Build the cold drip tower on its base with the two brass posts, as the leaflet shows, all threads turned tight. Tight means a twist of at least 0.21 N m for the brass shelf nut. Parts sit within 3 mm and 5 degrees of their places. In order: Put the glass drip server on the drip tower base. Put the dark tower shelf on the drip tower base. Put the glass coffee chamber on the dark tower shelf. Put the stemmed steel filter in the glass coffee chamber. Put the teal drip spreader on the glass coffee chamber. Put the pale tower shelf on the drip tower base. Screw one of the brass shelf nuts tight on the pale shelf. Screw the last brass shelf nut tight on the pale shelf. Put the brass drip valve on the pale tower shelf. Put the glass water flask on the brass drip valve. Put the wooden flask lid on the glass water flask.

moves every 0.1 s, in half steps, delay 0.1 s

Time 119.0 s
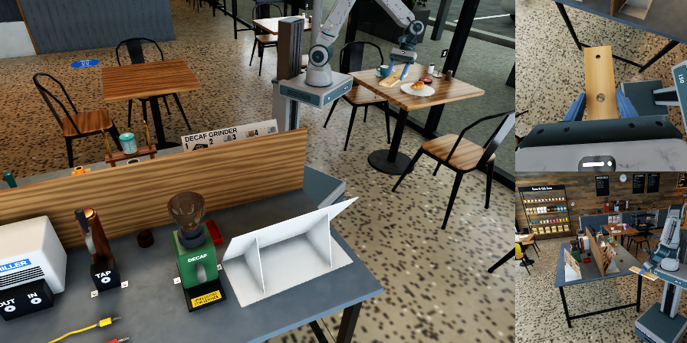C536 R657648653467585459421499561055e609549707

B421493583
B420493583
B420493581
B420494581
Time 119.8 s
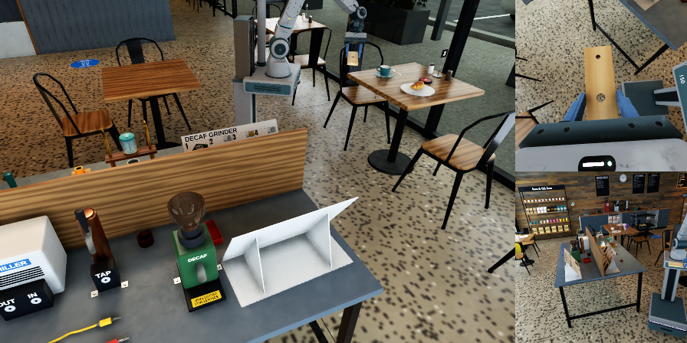C536 R623648731491585448401500517055e556549757

B425494576
B427494575
B429494574
B431495570
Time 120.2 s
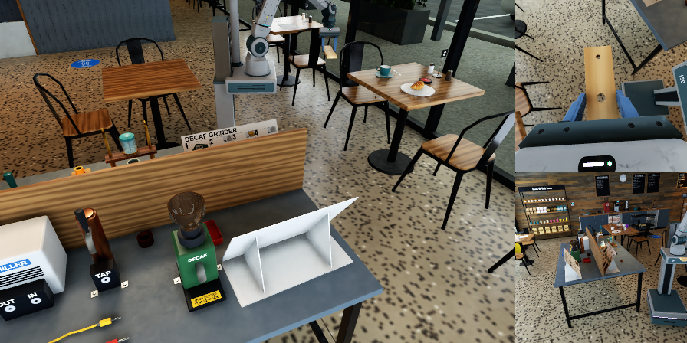C536 R595648760503585448400500494055e523549770

B434495566
B436496563
B439496560
B442496556
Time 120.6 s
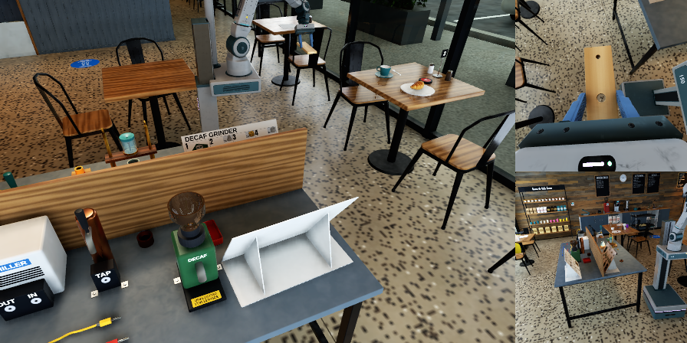C536 R565648780513585449403500474055e493549775

R502500498 B446497554
B450497549
R502500498 B453498544
B457498541
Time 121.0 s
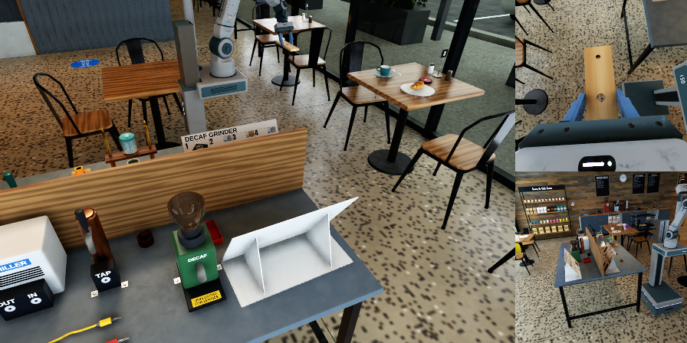C536 R538648791522585452409500458055e467549775

B461498536
B466499533
R502500500 B470499527
B474499522
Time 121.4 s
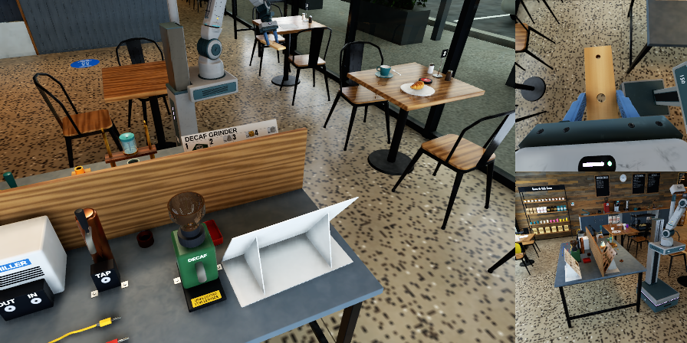C536 R517648797527585455415500447055e449549772

R502500498500502500500 B478499519
B483500513
B488500509
B492500507
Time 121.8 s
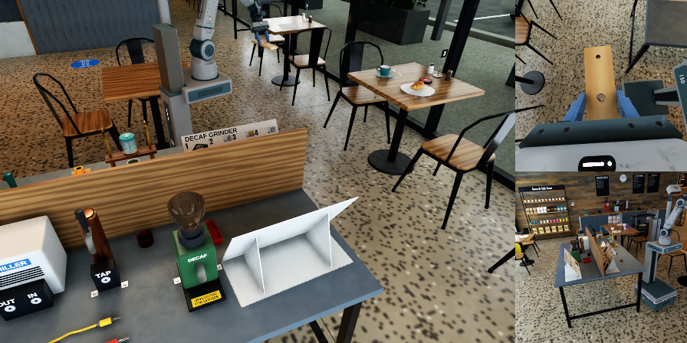C536 R505648798530585457418500443055e439549769

hold
B495500498
B489500489
B480500477
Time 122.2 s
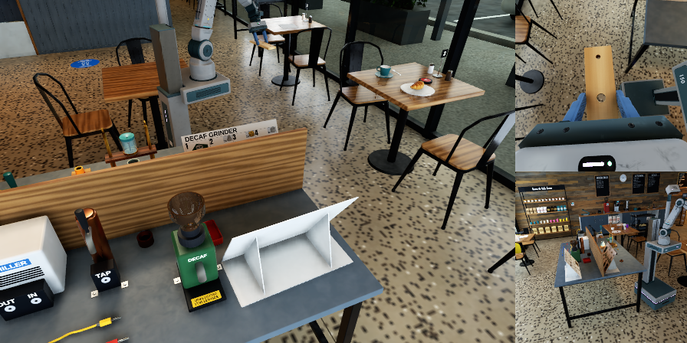C536 R503648798530585457418500442055e436549768

R498496496 B471501463
B463502451
B456503441
R498500496 B449504435
